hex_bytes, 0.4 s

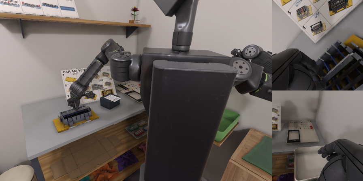R 446 219 757, -52 85 -7, -11 2 99, 81, tips 13 -10 103, 18 89 104, 3 90 105, -11 90 102, -24 88 86. L -379 491 787, -4 99 -10, 66 -5 -75, 1, tips 13 -32 104, 20 -45 106, 5 -45 105, -8 -34 53, -18 -34 48. Base. Camera 578, 1 40 92, 100 -4 0

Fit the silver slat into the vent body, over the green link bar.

7FC8017FF80080080000080080080080080080080080080080080080080080080081A7D383580580B820FE9800800800800800800800800800800800800800800800800800800
